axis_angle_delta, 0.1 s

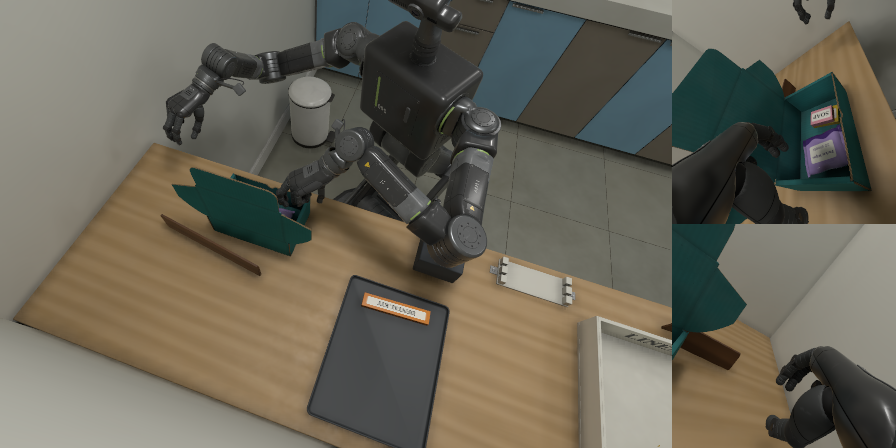R 583 -320 1016, 42 8 -90, 89 15 43, 38, tips 15 20 124, 24 73 125, 6 74 125, -10 40 66, -22 39 60. L 463 42 1009, 13 7 -99, -83 56 -7, 72, tips 15 -3 124, 24 -90 125, 7 -90 125, -10 -41 66, -21 -39 59. Base. Camera 764 433 1772, -37 -32 -87, -74 67 7

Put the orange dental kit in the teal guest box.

right position: 0.0 0.0 0.0; gripper: 3.8; thumb: 0.0 0.0 0.0; index: 0.0 0.1 0.0; middle: 0.0 0.0 0.0; ring: 0.0 0.0 0.0; little: 0.0 0.0 0.0
left position: -3.0 5.6 0.0; rotation: -0.28 0.28 0.92 12.5; gripper: 7.2; thumb: 0.0 -0.1 0.0; index: 0.0 0.0 0.0; middle: 0.0 0.0 0.0; ring: 0.0 0.0 0.0; little: 0.1 0.0 0.0
base: 0.0 0.0 0.0
